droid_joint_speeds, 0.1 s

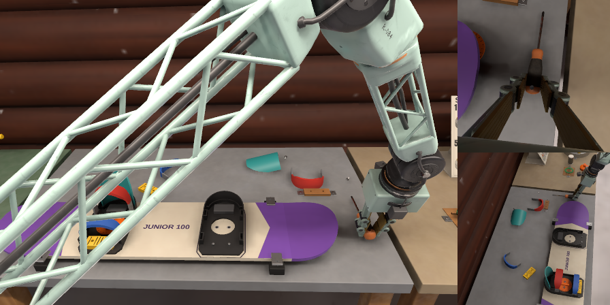R joints 57 53 90 34 30 -85, 614 -729 37, 34 -1 -94, -1 -100 0, 32. Torso joints 145. Camera -93 -367 717, 86 5 -51, 4 -100 -3

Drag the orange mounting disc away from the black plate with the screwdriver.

[0.00, -0.01, 0.00, -0.01, 0.01, 0.01, 0.90, 0.000]
